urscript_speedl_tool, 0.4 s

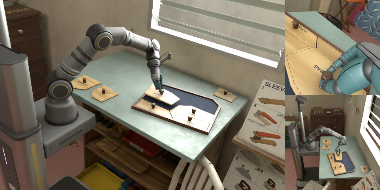R 143 662 1143, 40 91 -12, -27 -1 -96, 6, tips 13 26 104, 13 52 105, 5 38 52. Base. Camera 1588, 4 52 85, 100 -8 0

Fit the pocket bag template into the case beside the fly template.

speedl(in_tool([-0.004, 0.000, 0.008, 0.00, 0.00, 0.02]), a=5)
rq_move(255)
set_thumb([0.000, 0.000, 0.000])
set_index([0.000, 0.000, 0.000])
set_middle([0.000, 0.000, 0.000])
set_base([0.000, 0.000, 0.000])
